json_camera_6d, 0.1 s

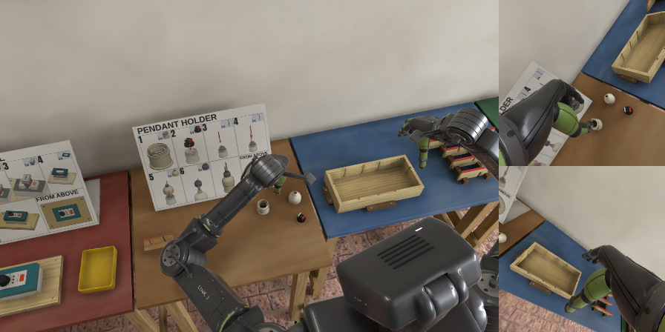R 448 -48 1070, 4 60 80, -22 -77 59, 96, tips 15 -12 123, 21 106 124, 4 106 125, -13 107 122, -28 104 102. L 89 49 1142, 4 60 80, -24 79 -57, 27, tips 15 -17 125, 16 -73 125, 6 -44 74, -10 -41 66, -22 -39 60. Base. Camera 1137, -4 -60 -80
{"right": {"position": [0.448, -0.048, 1.070], "rotation": [-0.975, 0.201, -0.098, -0.220, -0.775, 0.593], "gripper": 0.096, "thumb": [0.015, -0.012, 0.123], "index": [0.021, 0.106, 0.124], "middle": [0.004, 0.106, 0.125], "ring": [-0.013, 0.107, 0.122], "little": [-0.028, 0.104, 0.102]}, "left": {"position": [0.089, 0.049, 1.142], "rotation": [0.971, 0.165, -0.174, -0.236, 0.786, -0.571], "gripper": 0.027, "thumb": [0.015, -0.017, 0.125], "index": [0.016, -0.073, 0.125], "middle": [0.006, -0.044, 0.074], "ring": [-0.010, -0.041, 0.066], "little": [-0.022, -0.039, 0.060]}, "base": [0.000, 0.000, 0.000]}

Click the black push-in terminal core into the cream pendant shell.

{"right": {"position": [0.448, -0.048, 1.070], "rotation": [-0.975, 0.201, -0.098, -0.220, -0.774, 0.593], "gripper": 0.096, "thumb": [0.015, -0.012, 0.123], "index": [0.021, 0.106, 0.124], "middle": [0.004, 0.106, 0.125], "ring": [-0.013, 0.107, 0.122], "little": [-0.028, 0.104, 0.102]}, "left": {"position": [0.115, 0.076, 1.166], "rotation": [0.925, 0.280, -0.257, -0.377, 0.752, -0.540], "gripper": 0.020, "thumb": [0.015, -0.020, 0.124], "index": [0.016, -0.066, 0.124], "middle": [0.006, -0.044, 0.074], "ring": [-0.010, -0.041, 0.066], "little": [-0.022, -0.039, 0.059]}, "base": [0.000, 0.000, 0.000]}
